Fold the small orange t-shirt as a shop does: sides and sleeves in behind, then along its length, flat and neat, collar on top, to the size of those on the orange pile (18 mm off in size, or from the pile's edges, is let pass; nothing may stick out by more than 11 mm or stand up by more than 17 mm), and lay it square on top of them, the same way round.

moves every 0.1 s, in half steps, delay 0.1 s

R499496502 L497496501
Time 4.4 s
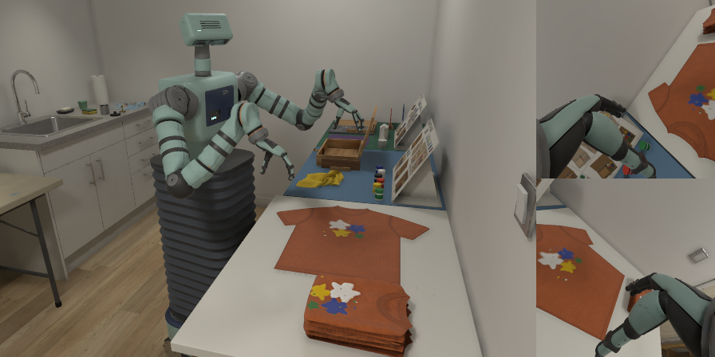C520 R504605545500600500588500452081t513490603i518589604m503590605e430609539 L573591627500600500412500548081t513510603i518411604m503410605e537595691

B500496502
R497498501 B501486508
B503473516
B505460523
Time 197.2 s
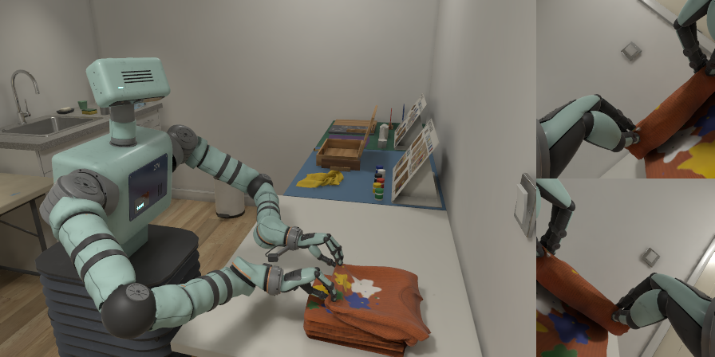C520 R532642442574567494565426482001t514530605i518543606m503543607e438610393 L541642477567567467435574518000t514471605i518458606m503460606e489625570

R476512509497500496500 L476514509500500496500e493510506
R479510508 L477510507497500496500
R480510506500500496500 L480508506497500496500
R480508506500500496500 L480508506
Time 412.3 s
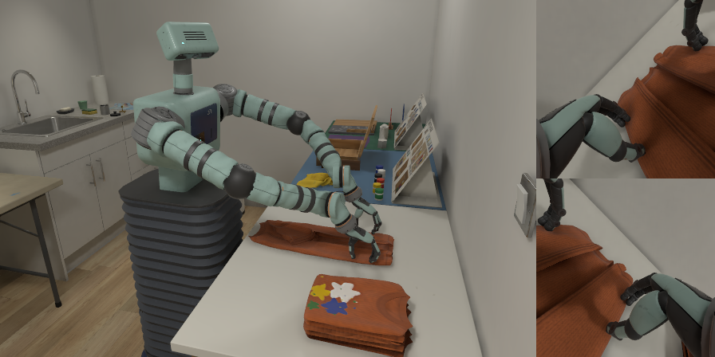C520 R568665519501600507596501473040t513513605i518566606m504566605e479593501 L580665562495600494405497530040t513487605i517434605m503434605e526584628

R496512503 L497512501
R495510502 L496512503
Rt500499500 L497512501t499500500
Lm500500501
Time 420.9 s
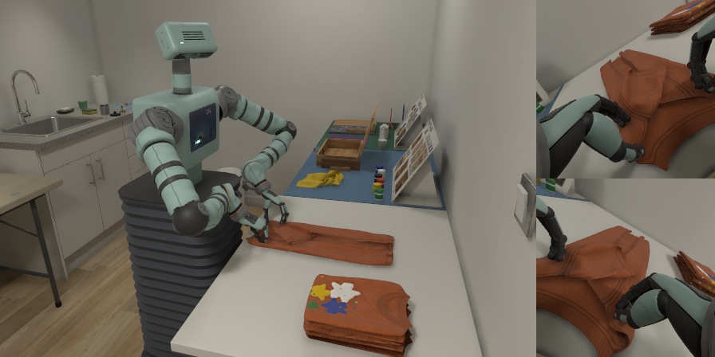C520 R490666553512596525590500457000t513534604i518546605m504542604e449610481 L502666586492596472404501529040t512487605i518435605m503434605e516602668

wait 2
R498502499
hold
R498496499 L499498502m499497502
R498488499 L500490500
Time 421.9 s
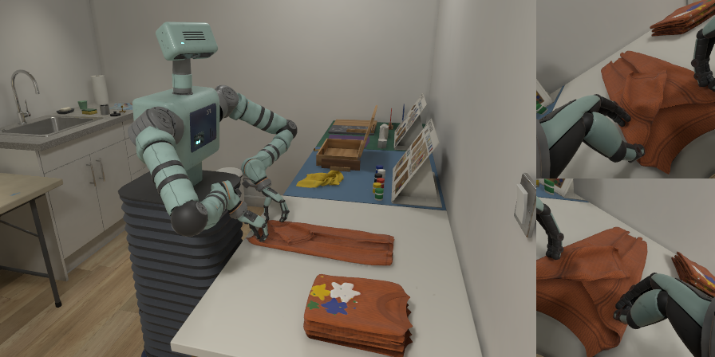C520 R489663552512596525590500457000t513533604i518546605m504545605e448608479 L502662586492596472404500529041t512487605i518435605m503432607e516601668

R505470498 L507470499m501502499
R502488501
L498496499
hold
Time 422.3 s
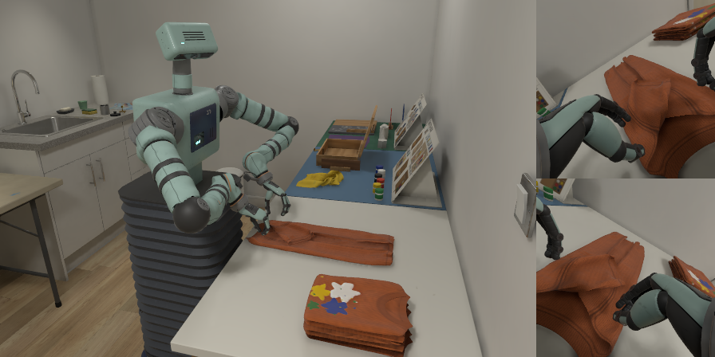C520 R491657552512596525590500457004t513531604i518548606m504548605e450606478 L503657586492596472404500529040t512487605i518435605m504434605e518597669

R500496500t500498500i500502499m500502500 L500496500t501498500i500501500m500502500
R519488493500498500500t500492500i500507499m500507500 L515488492m500501500
R543476483500496500500t500487500i500513500m500512500 L535476481503500499500t501489498i500506499m500503499
R560470475498494499500m500511500e527448484 L551472475t500497500i500503500m500504500
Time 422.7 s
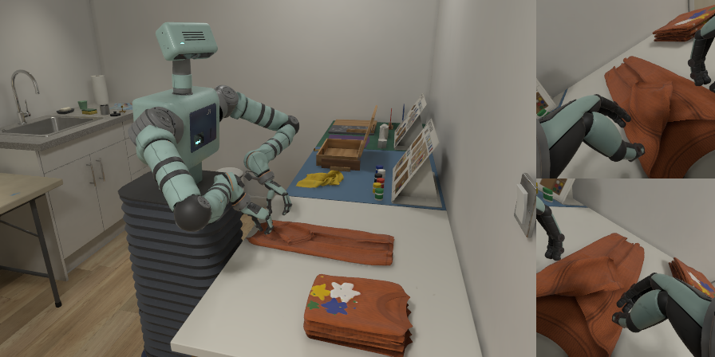C520 R493656551512596525591500458008t513529604i518550605m504550605e451605478 L504656585492596472404500529038t513486605i518435605m504435605e519596668

R565470475497494501500e531444486 L557472472503502499500t500494499i500504500m500503500
R567472474497494501500e526448488 L560472471t500502501i500499501m500500501
R570476473498494499500e521454492 L562474472t500497500i500502500m500501500
R574482473500494500500 L567482470501502498500t500502501i499500500
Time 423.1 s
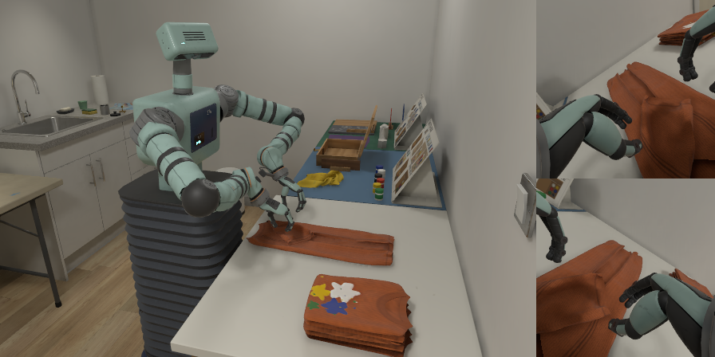C520 R509650545510597524593500462030t513518604i518561605m504561605e457593475 L519650578492596474404500530030t513481604i518439605m504438605e523588665

R577488472500494500500 L573490468503502499500i500501500e515470474
R580494471498496499500 L574494469t500502500e514474471
R582498470498498499500 L577496468501500498500e511482472
R580498471498498499500 L576496469e509486471
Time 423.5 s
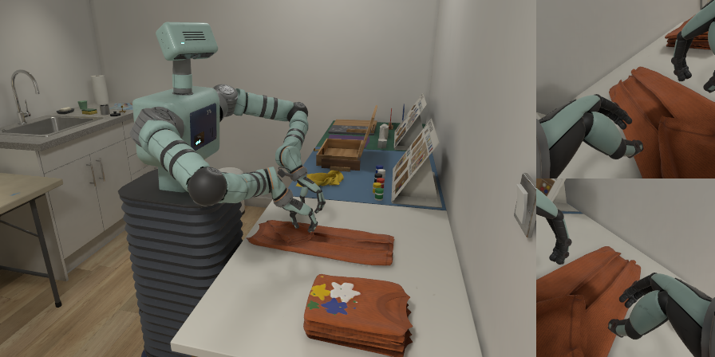C520 R525648540509597524594500466030t513518604i518561605m504561605e462586476 L533648572492597476405499530030t513482605i518440605m504439605e527581660

R575496476498498499500 L574496473501502498500
R573496477498498499500 L572496474
R570496478 L571496476
R567496479 L568496477
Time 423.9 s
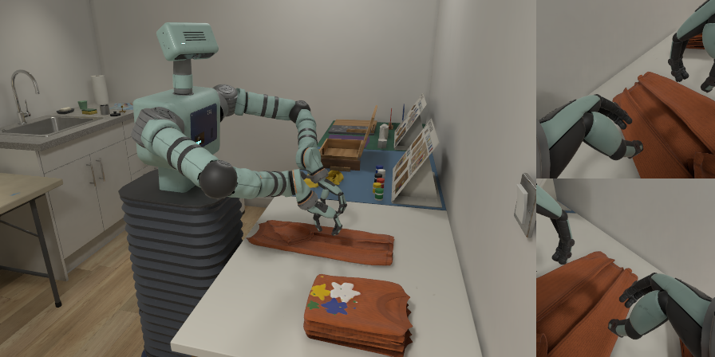C520 R545648533508597523595500467030t513518604i518561605m504561605e468583480 L553648565492597477405500531030t513482604i518440605m504439605e528579653

R562498481498498499500e530492530 L564498477501500498500
R539496487e523492522 L543496485
R512496497
L497496501
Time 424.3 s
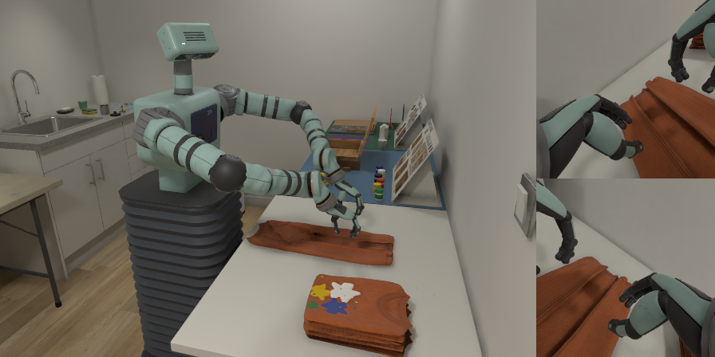C520 R556648530507597523595500468030t513518604i518561605m504561605e473581485 L565648561492597477405500531030t513482604i518440605m504439605e529578646

hold
hold
hold
R498500499 L499500502
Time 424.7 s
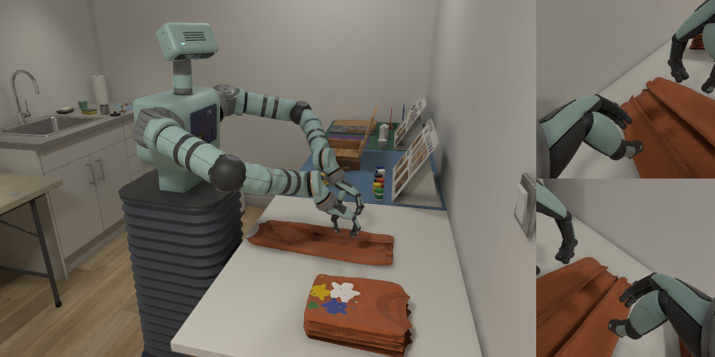C520 R556648530508597523595500468030t513518604i518561605m504561605e473581485 L565648561493597477405500531030t513482604i518440605m504439605e529578646

hold
R497498501
hold
L497498501
hold
L497496501
R497496501
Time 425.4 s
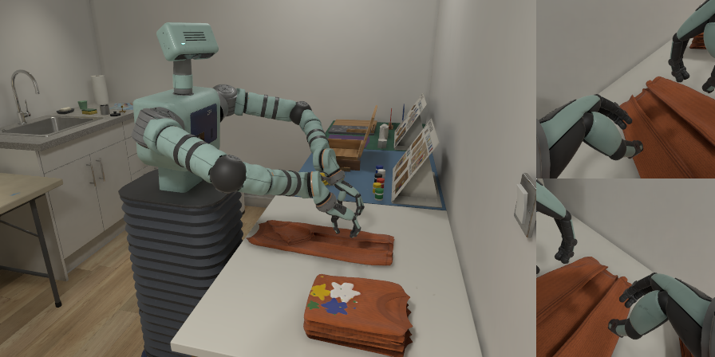C520 R556648530508597523595500468030t513518604i518561605m504561605e473582485 L565648561493597477405500531030t513482604i518440605m504439605e529578646

R497494501e504504497 Le504498497
Re504508495 L497496501e507502499
Re506510492 Le510508502
Re507512490 Le511510505
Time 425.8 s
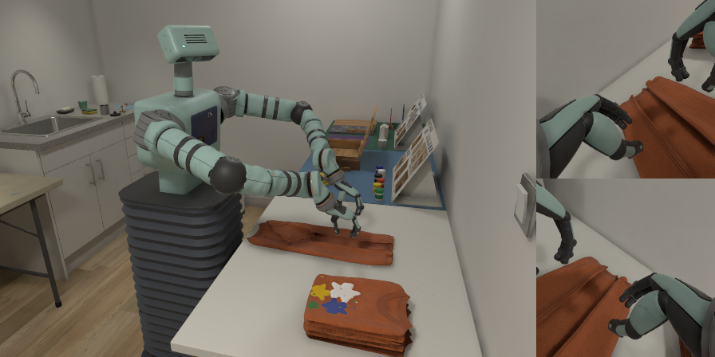C520 R556648530508597522595500468030t513518604i518561605m504561605e473582484 L565648561493597477405500531030t513482604i518440605m504439605e530578646

Re506514487 Le511512505
Re506514487 L497492501e513512506
R497492501e507518486 L497492501e513516506
Re507520486 Le514518507
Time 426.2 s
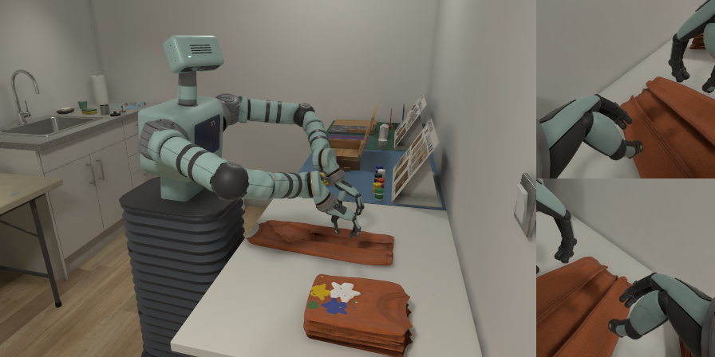C520 R556648530508597522595500468030t513518604i518561605m504561605e475585481 L565648561493597477405500531030t513482604i518440605m504439605e532581648

Re509518486 Le515518505
Re510520487 Le515518505
Re510520487 Le515520505
Re510520487 Le515520505
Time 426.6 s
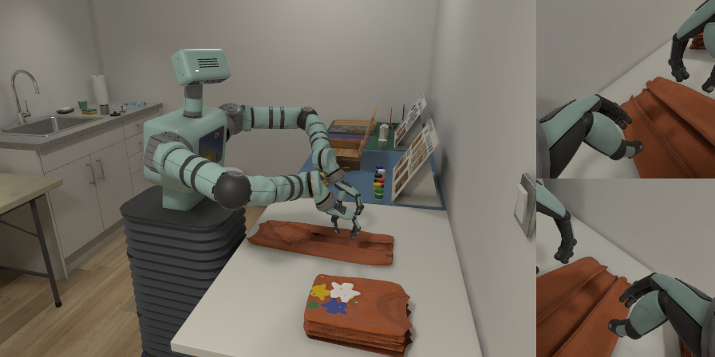C520 R556648530508597523595500468030t513518604i518561605m504561605e476590478 L565648561493597477405500531030t513482604i518440605m504439605e535585650

Re510522487 Le514520504
Re510522489 Le514520502
Re511522490 Le514520502
R497498501e511520492 L497498501e513520501
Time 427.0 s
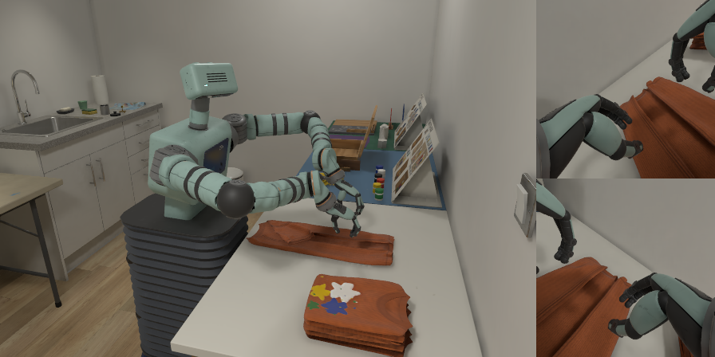C520 R556648530508597523595500468030t513518604i518561605m504561605e478594474 L565648561493597477405500531030t513482604i518440605m504439605e538589652

Re510518493 Le511518501
R499496502e507514494 Le509514500
Re508514497 L497500501
R497498501
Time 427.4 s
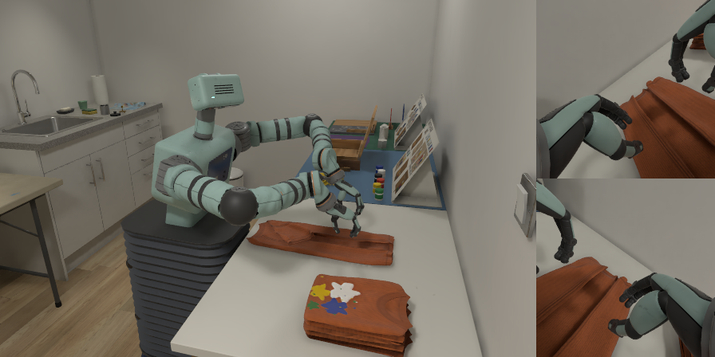C520 R556648530508597523595500468030t513518604i518561605m504561605e479598472 L565648561493597477405500531030t513482604i518440605m504439605e541592653

R498502499
R497500501
hold
hold
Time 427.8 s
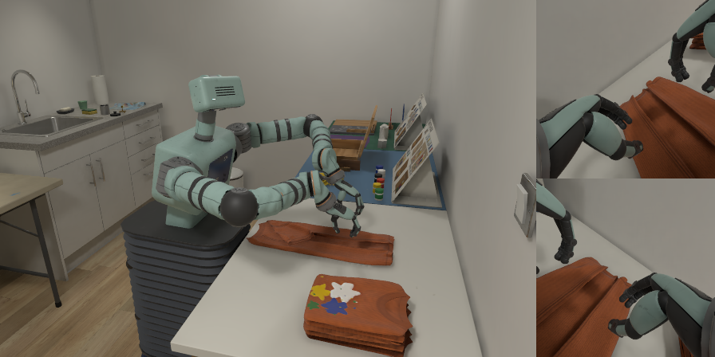C520 R556648530508597523595500468030t513518604i518561605m504561605e480598472 L565648561493597477405500531030t513482604i518440605m504439605e541593653

hold
hold
R520504494 L520504494
R542510486 L542510486
R554516483499498502500 L554516483502500501500
